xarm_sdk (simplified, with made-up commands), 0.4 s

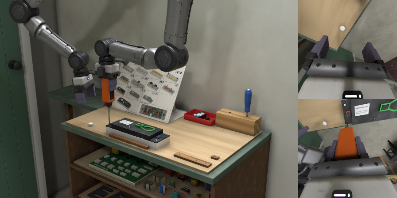R 42 128 230, 0 -1 -100, -6 -100 1, 42. L 33 251 162, 4 -13 -99, -96 -30 0, 94. Base. Camera -1215 -944 737, 78 53 -33, 56 -83 -1
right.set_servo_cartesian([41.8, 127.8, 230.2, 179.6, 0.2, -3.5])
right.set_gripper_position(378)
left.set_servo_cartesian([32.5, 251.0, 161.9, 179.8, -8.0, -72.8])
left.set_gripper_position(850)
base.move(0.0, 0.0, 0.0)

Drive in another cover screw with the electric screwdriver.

right.set_servo_cartesian([40.4, 111.8, 266.0, 179.6, 0.2, -2.3])
right.set_gripper_position(289)
left.set_servo_cartesian([34.4, 240.3, 162.2, 180.0, -7.5, -74.0])
base.move(0.0, -0.1, 0.0)
